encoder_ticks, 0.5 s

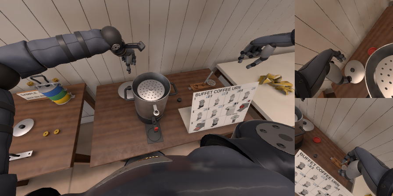R joints 62 118 -53 108 113 -61 -12, 360 -540 1157, 1 0 -100, 99 11 1, 14, tips 15 27 124, 15 67 126, 7 43 74, -10 40 66, -22 39 60. L joints 98 15 -94 88 69 -64 53, 587 -58 1068, -1 0 -100, -89 45 1, 60, tips 15 -9 125, 23 -84 126, 6 -84 126, -10 -40 66, -22 -39 60. Torso joints 730. Base. Camera 118 -20 1430, 54 -15 -83, -27 -96 0
2753,3389,1450,3281,3336,1358,1914,14,15,27,124,15,67,126,7,43,74,-10,40,66,-22,39,60,3160,2221,973,3053,2833,1324,2655,60,15,-9,125,23,-84,126,6,-84,126,-10,-40,66,-22,-39,60,730,0,0,2048

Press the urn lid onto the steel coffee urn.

2767,3382,1451,3279,3328,1343,1920,14,15,27,124,15,67,126,6,43,74,-10,40,66,-22,39,60,3047,2199,927,2862,2807,1469,2528,60,15,-9,125,23,-83,126,6,-83,126,-10,-40,66,-21,-39,59,727,0,0,2048
